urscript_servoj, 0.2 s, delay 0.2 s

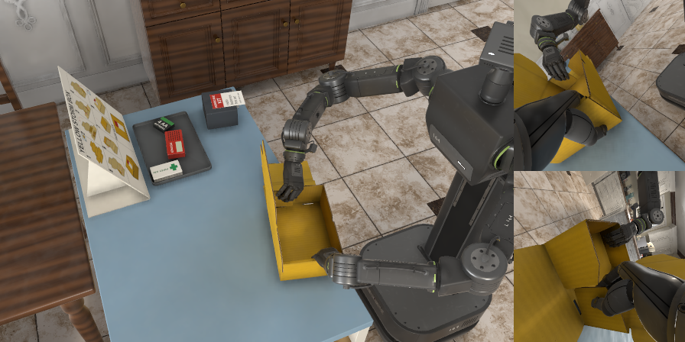R joints 57 43 -58 97 77 -55 -50, 575 -122 871, 43 0 -90, 9 99 4, 0, tips 10 34 104, 17 45 105, 4 43 105, -10 40 102, -23 40 92. L joints 80 36 -90 69 121 -68 -76, 561 138 844, 2 -1 -100, 15 99 -1, 4, tips 13 -37 102, 17 -52 104, 4 -54 103, -10 -56 102, -23 -67 92. Torso joints 649. Base. Camera 1000 731 2046, -24 -62 -74, -93 37 -1
servoj([0.9907, 0.7556, -1.0056, 1.6952, 1.3437, -0.9664, -0.8765]) # right
rq_move(255) # right
set_thumb([0.010, 0.034, 0.104]) # right
set_index([0.017, 0.045, 0.105]) # right
set_middle([0.004, 0.043, 0.105]) # right
set_ring([-0.010, 0.040, 0.102]) # right
set_little([-0.023, 0.040, 0.092]) # right
servoj([1.3942, 0.6360, -1.5659, 1.2097, 2.1094, -1.1826, -1.3182]) # left
rq_move(242) # left
set_thumb([0.013, -0.037, 0.102]) # left
set_index([0.017, -0.052, 0.104]) # left
set_middle([0.004, -0.054, 0.103]) # left
set_ring([-0.010, -0.056, 0.102]) # left
set_little([-0.023, -0.067, 0.092]) # left
set_torso([0.649])
set_base([0.000, 0.000, 0.0000])

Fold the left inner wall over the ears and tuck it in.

servoj([0.8230, 0.6445, -0.7358, 1.6932, 1.2248, -1.1422, -0.9341]) # right
set_thumb([0.010, 0.032, 0.104]) # right
set_index([0.018, 0.046, 0.105]) # right
set_middle([0.005, 0.043, 0.105]) # right
set_ring([-0.011, 0.041, 0.102]) # right
set_little([-0.023, 0.041, 0.092]) # right
servoj([1.4048, 0.6335, -1.5654, 1.2087, 2.1080, -1.2023, -1.2940]) # left
rq_move(247) # left
set_thumb([0.013, -0.036, 0.102]) # left
set_index([0.017, -0.053, 0.103]) # left
set_middle([0.004, -0.055, 0.103]) # left
set_ring([-0.010, -0.057, 0.102]) # left
set_little([-0.023, -0.068, 0.092]) # left
